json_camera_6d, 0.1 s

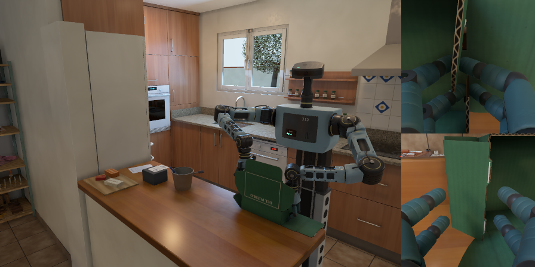R 238 257 1415, 7 98 16, 70 7 -71, 55, tips 18 -31 131, 19 40 133, -19 39 133, -19 -31 131. L 411 388 1259, 0 97 24, 69 17 -70, 0, tips 18 -3 123, 19 -18 130, -19 -8 128, -19 8 128. Base. Camera 1627, -1 -97 -23
{"right": {"position": [0.238, 0.257, 1.415], "rotation": [0.712, -0.164, 0.683, 0.699, 0.066, -0.712], "gripper": 0.055, "thumb": [0.018, -0.031, 0.131], "index": [0.019, 0.040, 0.133], "middle": [-0.019, 0.039, 0.133], "ring": [-0.019, -0.031, 0.131]}, "left": {"position": [0.411, 0.388, 1.259], "rotation": [0.720, -0.164, 0.674, 0.694, 0.168, -0.700], "gripper": 0.000, "thumb": [0.018, -0.003, 0.123], "index": [0.019, -0.018, 0.130], "middle": [-0.019, -0.008, 0.128], "ring": [-0.019, 0.008, 0.128]}, "base": [0.000, 0.000, 0.000]}

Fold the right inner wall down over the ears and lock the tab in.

{"right": {"position": [0.228, 0.252, 1.425], "rotation": [0.712, -0.169, 0.682, 0.664, -0.154, -0.731], "gripper": 0.047, "thumb": [0.018, -0.031, 0.131], "index": [0.019, 0.031, 0.131], "middle": [-0.019, 0.032, 0.131], "ring": [-0.019, -0.031, 0.131]}, "left": {"position": [0.411, 0.390, 1.260], "rotation": [0.720, -0.163, 0.674, 0.694, 0.163, -0.701], "gripper": 0.000, "thumb": [0.018, -0.007, 0.123], "index": [0.019, -0.011, 0.127], "middle": [-0.019, -0.004, 0.127], "ring": [-0.019, 0.003, 0.126]}, "base": [0.000, 0.000, 0.000]}
